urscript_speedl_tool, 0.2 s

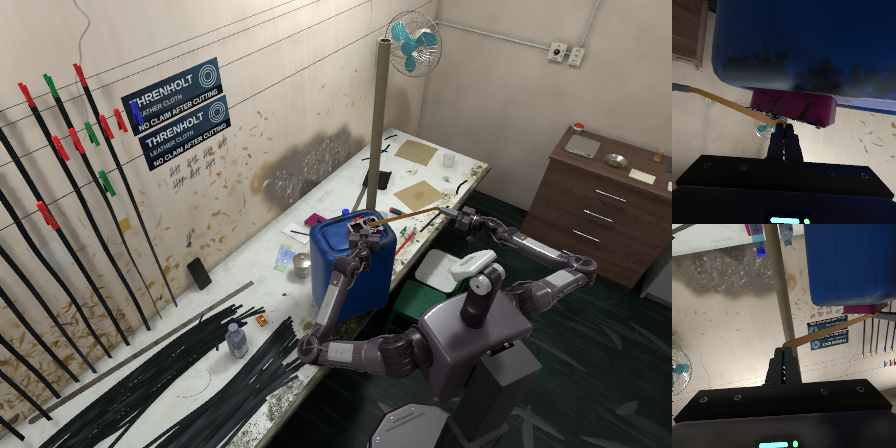R 462 1207 1350, -86 0 50, -50 -9 -86, 2. L 134 1177 1200, 17 26 95, -98 9 15, 2. Base. Camera 1706, 1 69 72, 100 -1 0

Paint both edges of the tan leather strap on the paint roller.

speedl(in_tool([0.000, 0.056, 0.034, 0.00, 0.00, 0.00]), a=5) # right
rq_move(255) # right
speedl(in_tool([0.009, 0.052, -0.040, -0.01, -0.35, 0.24]), a=5) # left
rq_move(255) # left
set_base([0.000, 0.000, 0.00])
